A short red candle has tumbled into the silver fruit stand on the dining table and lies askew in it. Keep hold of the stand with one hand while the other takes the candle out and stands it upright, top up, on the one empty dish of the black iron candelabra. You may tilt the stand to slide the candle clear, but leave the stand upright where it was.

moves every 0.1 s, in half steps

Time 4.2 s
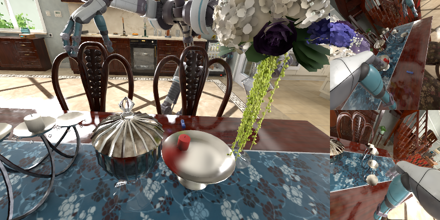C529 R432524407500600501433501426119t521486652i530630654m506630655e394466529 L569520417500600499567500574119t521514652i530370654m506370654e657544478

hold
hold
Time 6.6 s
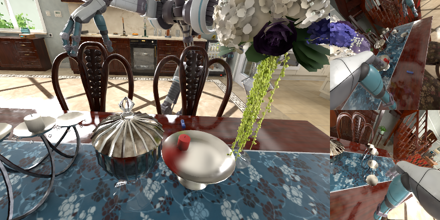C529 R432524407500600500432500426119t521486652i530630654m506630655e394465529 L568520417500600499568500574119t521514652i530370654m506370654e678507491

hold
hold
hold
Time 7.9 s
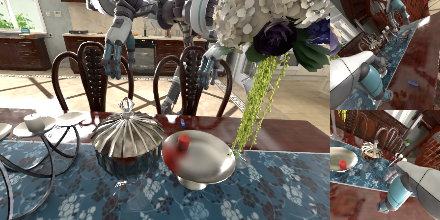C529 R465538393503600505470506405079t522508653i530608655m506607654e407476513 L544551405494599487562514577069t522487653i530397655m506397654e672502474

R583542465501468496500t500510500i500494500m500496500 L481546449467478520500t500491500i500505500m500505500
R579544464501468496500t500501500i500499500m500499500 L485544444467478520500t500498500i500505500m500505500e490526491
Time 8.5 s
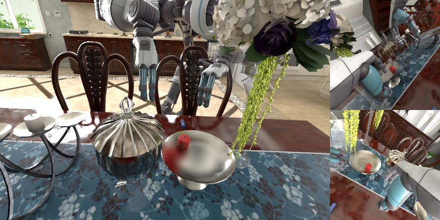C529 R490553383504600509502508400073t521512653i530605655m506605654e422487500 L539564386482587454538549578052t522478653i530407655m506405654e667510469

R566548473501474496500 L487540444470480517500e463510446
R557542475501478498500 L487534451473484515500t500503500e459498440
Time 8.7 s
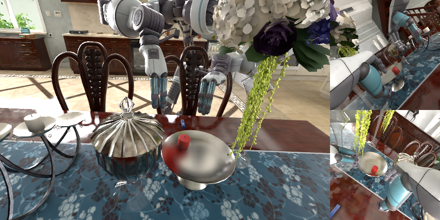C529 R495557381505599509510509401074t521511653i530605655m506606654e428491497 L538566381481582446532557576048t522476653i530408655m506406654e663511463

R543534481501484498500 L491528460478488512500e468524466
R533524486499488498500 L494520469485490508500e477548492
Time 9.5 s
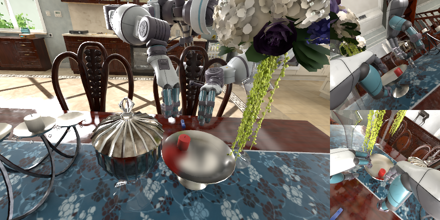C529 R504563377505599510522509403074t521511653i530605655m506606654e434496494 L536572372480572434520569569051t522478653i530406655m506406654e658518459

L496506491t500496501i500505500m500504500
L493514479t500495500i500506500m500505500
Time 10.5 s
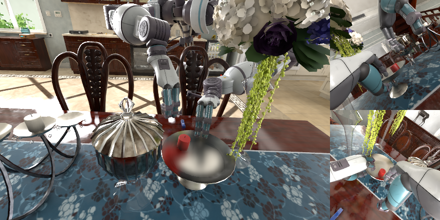C529 R504563377505599510521509403074t521511653i530605655m506606654e434496494 L533580362481572433520570569024t521466654i530423655m506420654e652530459

Lt500494500i500507500m500505500
Lt500494500i500507500m500505500
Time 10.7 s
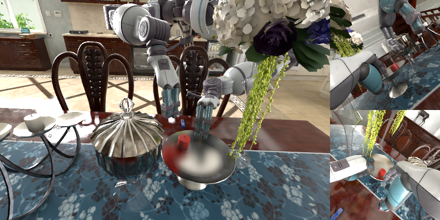C529 R504563377505599510521509403074t521511653i530605655m506606654e434496494 L533581362481572433520570569019t521464654i530426655m506422654e652530459

Lt500494500i500507500m500505500
Lt500494500i500506500m500505500
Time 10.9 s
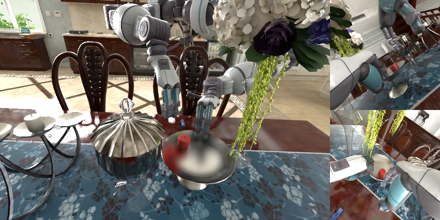C529 R504563377505599510521509403074t521511653i530605655m506606654e434496494 L533580362481572433520570569011t522460654i530430655m506426655e652530459

Lt500494500i500504499m500505500
Lt500494500i500503499m500505500
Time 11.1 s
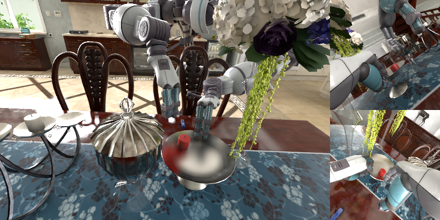C529 R504563377505599510521509403074t521511653i530605655m506606654e434496494 L533580362481572433520570569003t522456654i530434655m506429655e652530459

Lt500494500m500505500
Lt500496499i500504499m500501500
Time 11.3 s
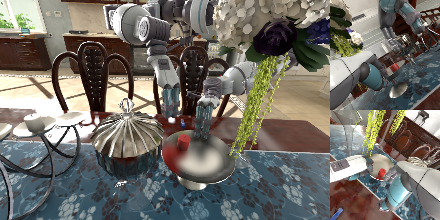C529 R504563377505599510521509403074t521511653i530605655m506606654e434496494 L533580362481572433520570569001t522454654i530434655m506432655e652530459

Lt501486495i500511496m500503498
Lt502476490i499517493m500505496
Lt503471488i499520491m500507496
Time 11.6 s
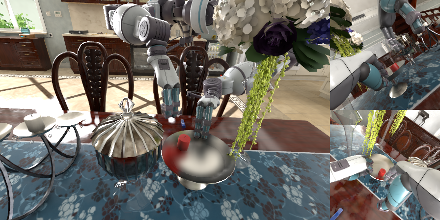C529 R504563377505599510521509403074t521511653i530605655m506606654e434496494 L533581362481572433520570569000t522453653i530435655m506434654e652530459

Lt503473488
Lt503472488i497521491m501507497
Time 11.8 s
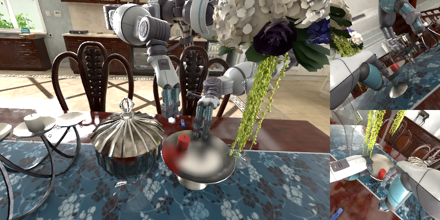C529 R504563377505599510521509403074t521511653i530605655m506606654e434496494 L533580362481572433520570569000t524453654i536436655m506435653e652530459

Lm501505498
L497500503
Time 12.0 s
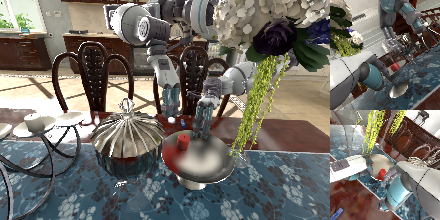C529 R504563377505599510521509403074t521511653i530605655m506606654e434496494 L533580362481572433520570569000t524453653i536436655m506435653e652530459

L495498511
L489498524
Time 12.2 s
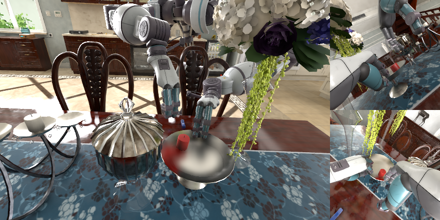C529 R504563377505599510521509403074t521511653i530605655m506606654e434496494 L533580363481572433520570569000t523453653i535436655m506435653e652531460

L480496542
L472496554e496516507
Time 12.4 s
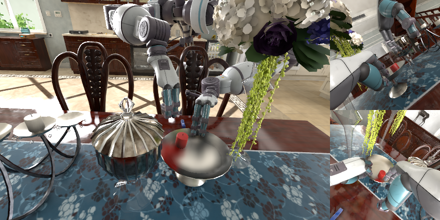C529 R504563377505599510521509403074t521511653i530605655m506606654e434496494 L531580366481572433520570569000t523453653i535436655m506435653e652532460

L468496562i493521490e494520507
L468496562
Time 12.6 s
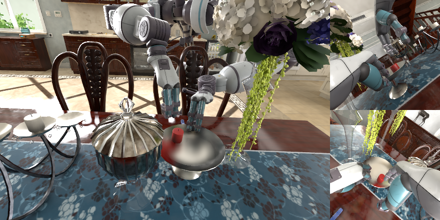C529 R504563377505599510521509403074t521511653i530605655m506606654e435496494 L528580372481571433520570569000t523453653i535436655m506435653e651535461

L470500562
L471498558
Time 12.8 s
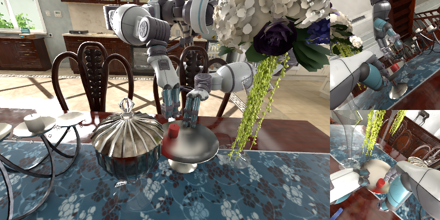C529 R504563377505599510521509403074t521511653i530605655m506606654e434496494 L525580378481572433520570569000t523453653i534436655m506435653e651538463

L473500553e491526510
L477498545
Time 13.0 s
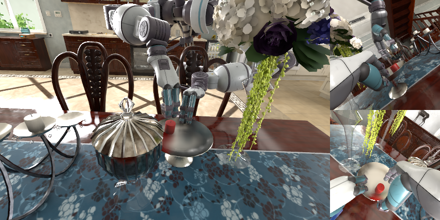C529 R504563377505599510521509403074t521511653i530605655m506606654e434496494 L523580383481572433520570569000t523453653i534436655m506435653e649542464

L482498532t503471488i494522490
L488498521
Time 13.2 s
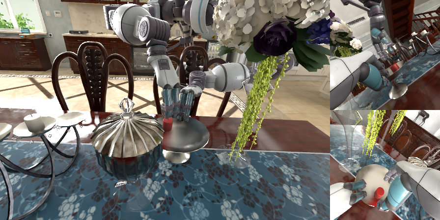C529 R504563377505599510521509403074t521511653i530605655m506606654e434496494 L521580387481572433520570569000t523453653i534436655m506435653e649544465

L495498511
hold
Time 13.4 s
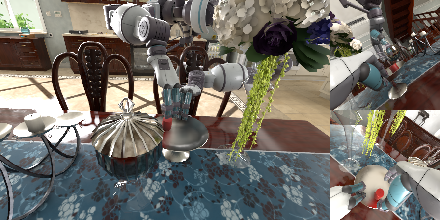C529 R504563377505599510521509403074t521511653i530605655m506606654e434496494 L519580389481572433520570569000t521453653i531436655m506435653e648545466

hold
hold
R499512502498500499500t500503500i500498500m500497500
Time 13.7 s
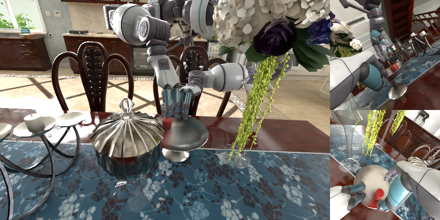C529 R504563377505599510521509403074t521511653i530605655m506606654e434496494 L519580389481572433520570569000t521453653i530436655m506435653e648545466

R497526503497502497500t500505500i500496500m500495500
R497540503495502496500t500505500m500495500
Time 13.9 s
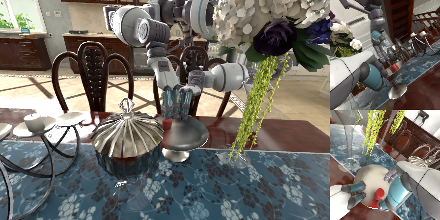C529 R504566377505599509521508403070t522513653i530603655m506603655e434498494 L519580389481572433520570569000t521453653i530436655m506435653e648545466

R497544503495502496500t500505500i500495500m500495500
R499542504t500504500i500495500m500495500
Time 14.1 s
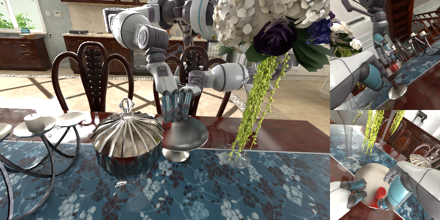C529 R504569377507599508521506402066t522515653i530601655m506601655e433500495 L519580389481572433520570569000t521453653i530436655m506435653e648545466

R499536502t500504500i500495500m500495500
R502528501t500504500i500495500m500495500 Lt506470488i498522490m500503499
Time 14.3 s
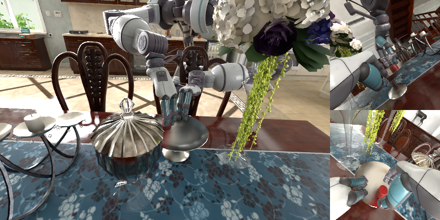C529 R504574377507600507520505402059t522518653i530597655m506597655e433503496 L519580389481572433520570569000t521453653i530436655m506435653e648545466

R501520502t500504500i500495500m500495500
R499510502t500504500i500494500m500495500
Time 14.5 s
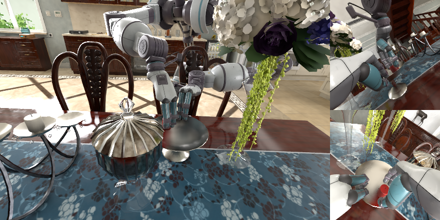C529 R504576377507600507520505402053t522520653i530594655m506594655e433504496 L519580389481572433520570569000t521453653i531436655m506435653e648545466

Rt500504500i500494500m500495500
R500500500t500504500i500494500m500495500
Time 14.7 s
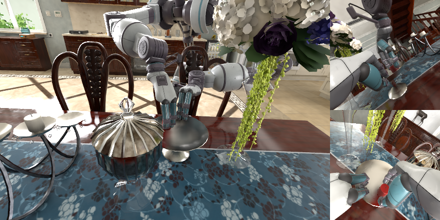C529 R504577378507600507520505402048t522523653i530590655m506591655e433504496 L519580389481572433520570569000t521453653i531436655m506435653e648545466

Rt500504500i500494500m500495500
Rt499504500i500494500m500495500
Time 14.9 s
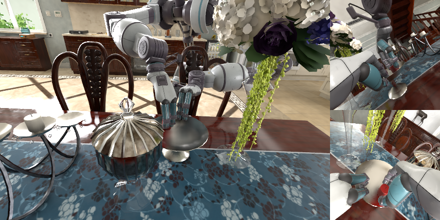C529 R504577378507600507520505402042t522525653i530587655m506588655e433504496 L519580389481572433520570569000t521453653i531436655m506435653e648545466

Rt499504500i500494500m500495500
Rt500504500i500493500m500495500
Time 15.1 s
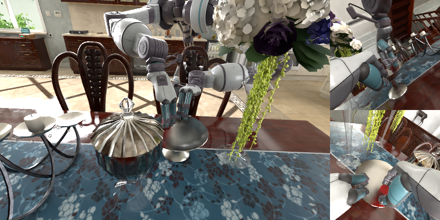C529 R504577378507600507520505402038t521527653i530584655m506585655e433504496 L519580389481572433520570569000t521453653i531436655m506435653e648545466

Rt500505500i500493500m500495500
Rt500501500i500499500m500495500
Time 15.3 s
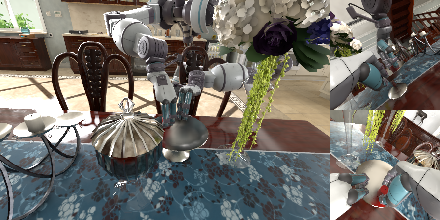C529 R504577378507600507520505402033t521528653i530582655m506582655e433504496 L519580389481572433520570569000t521453653i531436655m506435653e648545466

Ri500500499m500495500
Rm500495500
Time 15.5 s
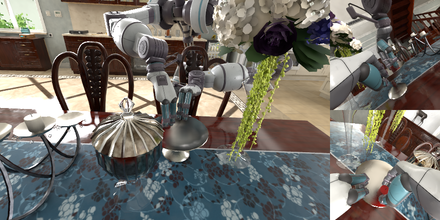C529 R504577378507600507520505402032t521528654i530582655m506579655e433504496 L519580389481572433520570569000t521453653i531436655m506435653e648545466

Rt501506499i500493499m500500499
R500496500t501511498i500491498m500499499
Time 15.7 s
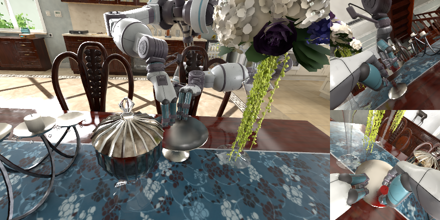C529 R504577377507600507520505402031t521528654i530581655m506578655e433504496 L519580389481572433520570569000t521453653i531436655m506435653e648545466

R498480501t501512498i500491498
R492456500m500498499 Lt507470488i498523489
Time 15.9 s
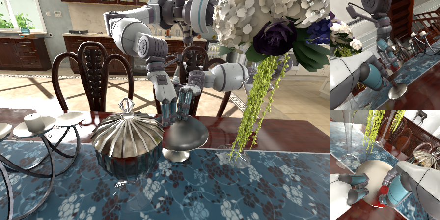C529 R504576377507600507520505402030t521529653i530580655m506579654e433503496 L519580389481572433520570569000t521453653i531436655m506435653e648545466

R475432499500504500500
R459422499500508500500t501510498 L500500500
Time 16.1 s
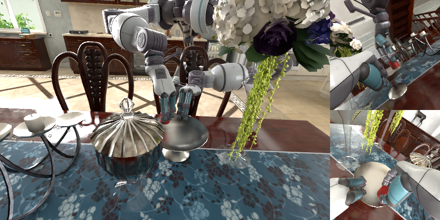C529 R503571377507600507520505402030t521529653i530579655m506579654e431500496 L519580389481572433520570569000t521453653i530436655m506435653e648545466

R432436499498516499500m500497499 L504500493
R409462499499524498500 L509498482i500521490
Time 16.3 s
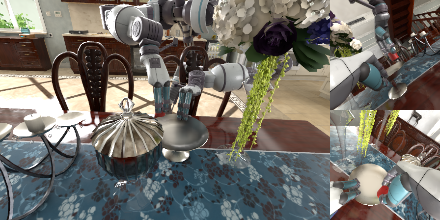C529 R496562377507600506515504401029t521529653i530579655m506579654e427495498 L520580388481572433520570569000t521453653i529436655m506435653e648544466

R393478495499528498500 L519500464e510470486
R391480494498528499500 L525500449e511462482
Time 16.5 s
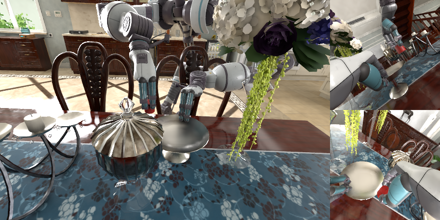C529 R485559377509600504505504400029t521529653i530579655m506579654e422494501 L521580386481572433520570569000t521453653i528437655m506434654e649542465

R395482495498528499500 L530500440e511462482
R397486498498528499500 L531500440e511466484
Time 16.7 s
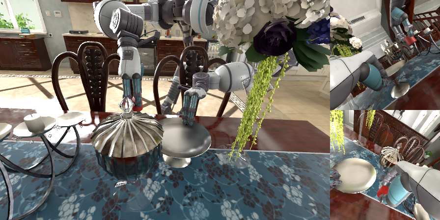C529 R477558376509600503497503400029t521529653i530579655m506579654e418492504 L523580381481572433520570569000t521453653i528437654m506434654e651538463

R395488495498528499500 L531498440e509466484
R391490494498528499500 L531498442i501519492m500506497
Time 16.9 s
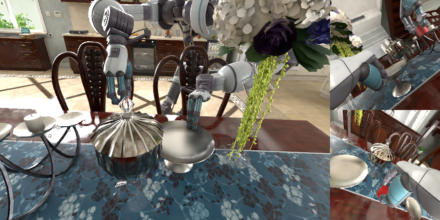C529 R464556376510599501485502401029t521529653i530579655m506579654e414491506 L527580373480572433520570569000t521453653i528437654m506433655e652534461

R393498495498528499500 L528500446
R393502497498528499500 L524502453
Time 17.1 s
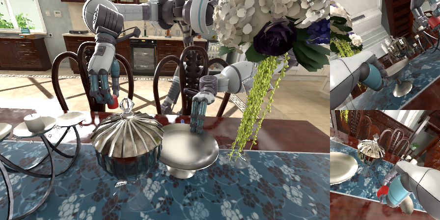C529 R452556375511599499475502403029t521529653i530579655m506579654e411491509 L530580368480572433520570569000t521453654i529438655m506432655e652532460

R395506497498528499500 L519500464
R393508497498528499500 L513500475
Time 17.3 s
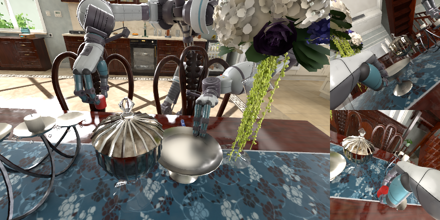C529 R442556375511599498466501406029t521529653i530579655m506579654e409491511 L532580364480572433520570569000t521453654i530438655m506432655e653531460

R393510495498528499500 L508500488
R397512496498528501500t501511498 L504500495
